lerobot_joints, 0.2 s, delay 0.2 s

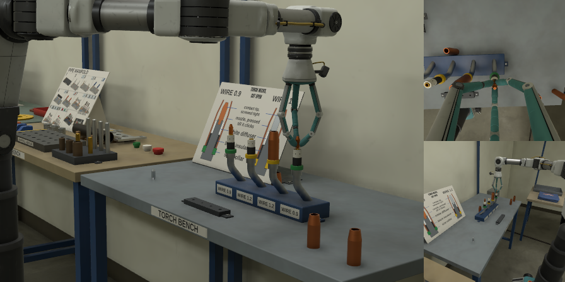R joints 88 70 -89 70 -91 89 -49, 540 -531 195, 0 0 -100, -67 -75 0, 5, tips 0 -8 199, 9 4 199, -8 6 199. Torso joints 433. Base. Camera -818 -1569 482, 70 69 -17, 70 -71 1
{"j1.pos": 88.4, "j2.pos": 70.4, "j3.pos": -89.0, "j4.pos": 69.7, "j5.pos": -90.6, "j6.pos": 88.8, "j7.pos": -48.9, "grip.pos": 3, "thumb_x.pos": 0.0, "thumb_y.pos": -8.2, "thumb_z.pos": 198.7, "index_x.pos": 8.7, "index_y.pos": 4.2, "index_z.pos": 199.4, "middle_x.pos": -7.8, "middle_y.pos": 5.6, "middle_z.pos": 199.4, "t1.pos": 433.1, "forward.pos": 0.0, "left.pos": 0.0, "turn_left.pos": 0.0}

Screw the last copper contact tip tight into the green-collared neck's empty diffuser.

{"j1.pos": 90.3, "j2.pos": 70.5, "j3.pos": -91.3, "j4.pos": 69.8, "j5.pos": -89.8, "j6.pos": 88.4, "j7.pos": 13.0, "grip.pos": 7, "thumb_x.pos": 0.0, "thumb_y.pos": 6.3, "thumb_z.pos": 193.0, "index_x.pos": -14.3, "index_y.pos": -5.9, "index_z.pos": 189.4, "middle_x.pos": 12.7, "middle_y.pos": -7.9, "middle_z.pos": 189.4, "t1.pos": 431.6, "forward.pos": 0.0, "left.pos": 0.0, "turn_left.pos": 0.0}
